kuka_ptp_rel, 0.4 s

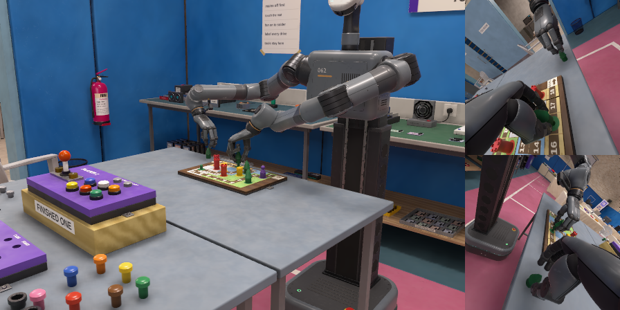R joints -41 54 43 95 104 -99 -99, 203 -585 66, 0 2 -100, 30 95 2, 34, tips 17 21 124, 26 72 125, 6 72 124, -13 40 66. L joints 79 -7 -98 90 34 -49 67, 284 -345 55, 2 -3 -100, -35 94 -4, 14, tips 17 -31 123, 25 -64 125, 6 -59 125, -14 -43 56. Torso joints 643. Base. Camera 1618 741 511, -74 -62 -25, -64 77 0

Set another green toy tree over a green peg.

R: PTP_REL {A1 -0.03, A2 -0.01, A3 0.02, A4 0.07, A5 0.00, A6 0.01, A7 0.04}
R: GRIP(34.8)
L: PTP_REL {A1 -2.05, A2 -1.08, A3 -1.81, A4 -2.47, A5 -1.87, A6 1.48, A7 0.33}
L: GRIP(0.2)
